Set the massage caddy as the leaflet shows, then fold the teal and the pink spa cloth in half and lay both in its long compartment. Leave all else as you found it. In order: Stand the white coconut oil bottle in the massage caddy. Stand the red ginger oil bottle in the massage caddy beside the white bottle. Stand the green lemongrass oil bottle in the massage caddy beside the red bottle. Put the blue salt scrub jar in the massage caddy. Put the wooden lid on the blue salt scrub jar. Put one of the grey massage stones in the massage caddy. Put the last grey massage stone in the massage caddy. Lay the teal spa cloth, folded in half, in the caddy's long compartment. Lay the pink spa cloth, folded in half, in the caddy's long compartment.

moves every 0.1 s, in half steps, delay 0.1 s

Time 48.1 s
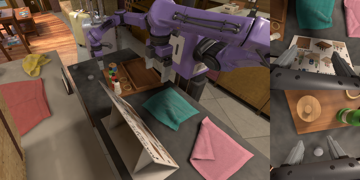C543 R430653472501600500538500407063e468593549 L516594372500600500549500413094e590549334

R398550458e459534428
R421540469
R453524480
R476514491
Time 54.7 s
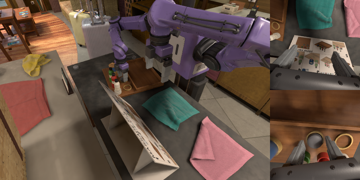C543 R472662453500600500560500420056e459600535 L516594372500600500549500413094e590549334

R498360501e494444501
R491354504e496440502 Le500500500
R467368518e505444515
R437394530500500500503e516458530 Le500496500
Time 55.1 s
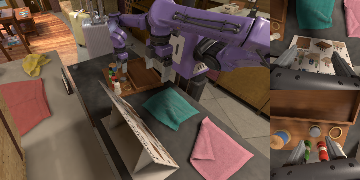C543 R471642453500600500560500420056e459592536 L516594372500600500549500413094e590549334

R406442545e527484547
R384488555
R372524561
R366542563
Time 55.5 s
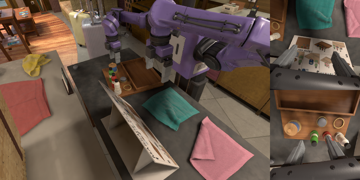C543 R459630458500600499560499420059e462588542 L516594372500600500549500413094e590549334

R366550563
R366552563501500502503
R366552563
R366552563
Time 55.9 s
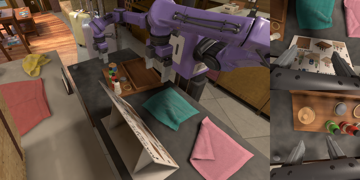C543 R439636468501600500560499420062e466590547 L516594372500600500549500413094e590549334

R366554563e497520493
R366554563e491524486
R368554563
R368554563501500502503
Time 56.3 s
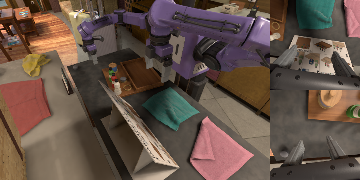C543 R418644478501600499560499420062e466592547 L516594373500600500549500413094e590549334

R368554563
R367554561
R365552562
R369550560e460524420
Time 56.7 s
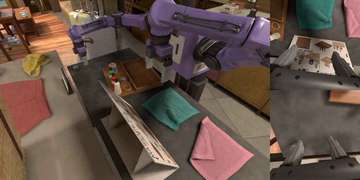C543 R397653488501600500560499420065e462595541 L516594373500600500549500413094e590549334

R389544550e467524421
R416534538e473520429
R449522522
R475512512
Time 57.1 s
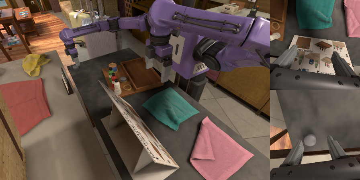C543 R381659496501600499560499420065e456599529 L516594372500600500549500413094e590549334

hold
hold
hold
hold
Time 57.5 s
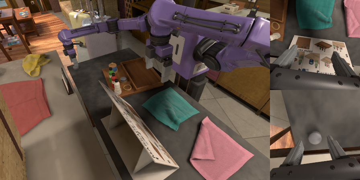C543 R376661498501600500560499420065e455600526 L516594372500600500549500413094e590549334

R499516498
R499532498501502502490
R499544498
R500544500500502500481
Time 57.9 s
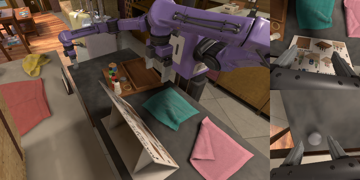C543 R376664498500600500560500420055e455600525 L516594372500600500549500413094e590549334

R500532500500500500500
R500518500500500500491
hold
hold
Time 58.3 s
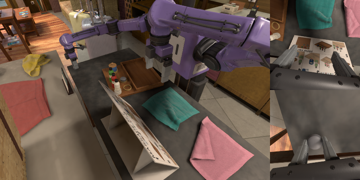C543 R376668498500600500559500420039e455602524 L516594372500600500549500413094e590549334

hold
R500484500
R502462499
R510428493
R524404484e511472537
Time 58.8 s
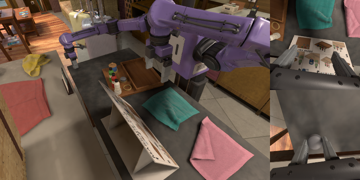C543 R376666498500600500559500420039e455601525 L515594373500600500549500413094e590549334

R552400469
R578408454
R600428439
R615444430
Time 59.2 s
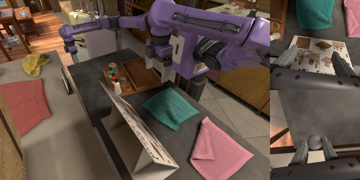C543 R384651493499600500559501420039e457597532 L516594372500600500549500413094e590549334

R624456426
R630462423e519486535
R631464422e514490524
R631464420e510492517
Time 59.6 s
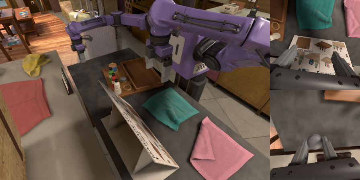C543 R400644483499600500559501420039e461593540 L516594372500600500549500413094e590549334

R629464421e503488505
R629464421e500490500
R630464423
R630464423
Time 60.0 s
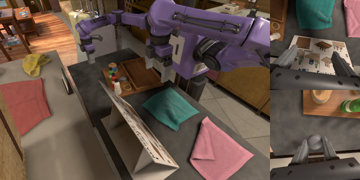C543 R422638469499600500559501420039e462591542 L516594373500600500549500413094e590549334

R630464423
R629464421
R629464421e472484451
R629464421
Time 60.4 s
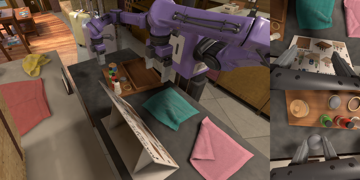C543 R442633457499600500559501420039e460589539 L516594373500600500549500413094e590548334

R631464420
R629466421
R630478423e470474408
R624494426
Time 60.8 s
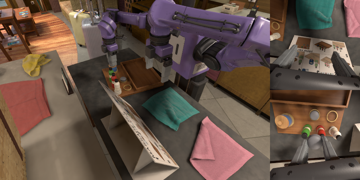C543 R459628446499600500559501420039e455585529 L516594373500600500549500413094e590548334

R605528437
R581560451
R552590469e489548454
R528606484e495566476 Le500498500
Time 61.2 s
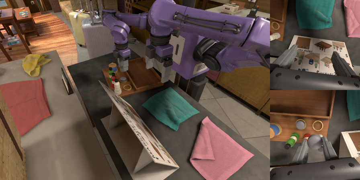C543 R476630435499600501559501420039e451583515 L516594372500600500549500413094e590549334

R513614494e500576491
R505614497e504574498
R502602499e506568504
R502584499
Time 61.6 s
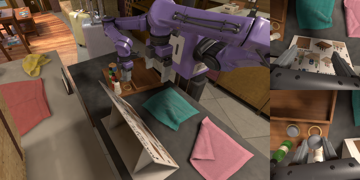C543 R480649433500600500559500419039e451593511 L516594373500600500549500413094e590549334

R501554502
R501528502
hold
R500502500
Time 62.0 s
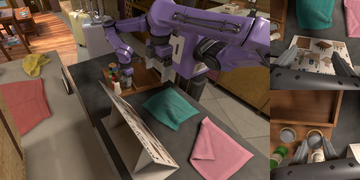C543 R480658433500600500559500420039e452600512 L516594372500600500549500413094e590548334

hold
hold
R500514500
R500528500
R501536502
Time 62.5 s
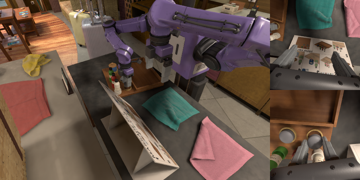C543 R480659433500600500559500420039e452600512 L516594372500600500549500413094e590548334

R501534502
R500522500
hold
R500504500
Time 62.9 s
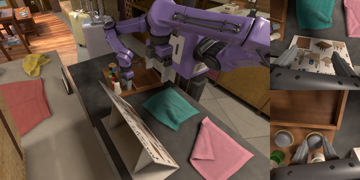C543 R480664433500600500559500420039e452603512 L516594372500600500549500413094e590548334

hold
hold
R500502500500500500517
hold
R500502500
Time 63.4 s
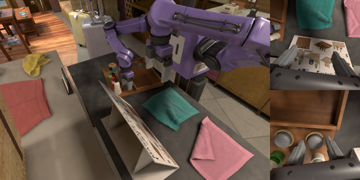C543 R480664433500600500559500420056e452603512 L516594372500600500549500413094e590548334

hold
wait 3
R500480500
R500454500e496478500
R500414500e493456499
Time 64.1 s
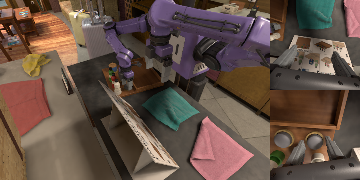C543 R480663433500600500559500420056e452603512 L516594372500600500549500413094e590548334

R500384500e491436500
R500362500e491420500
R501358502e496414495 Le498500501
R503376501e497424499
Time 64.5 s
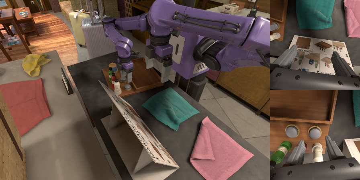C543 R480646433500600500559500420056e451594512 L516594372500600500549500413094e590548334

R503402501e501436497
R502440499e500462500
R500470500
hold
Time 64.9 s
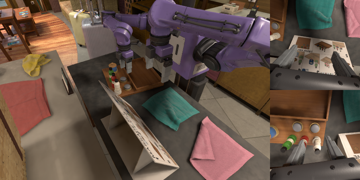C543 R480631433500600500559500420056e451584512 L516594372500600500549500413094e590549334

hold
hold
B499500500
B493500500
B481500499
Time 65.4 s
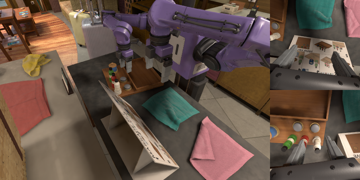C543 R480630433500600500559500420056e451583512 L516594372500600500549500413094e590549334

B467500498
B454500497
B444500497
B438500497
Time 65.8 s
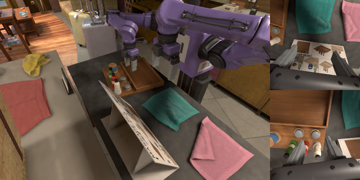C543 R490630439500600500559500420056e461583517 L525594378500600500549500413094e600549340

B435500497
B435500497
B438501497
B445501497
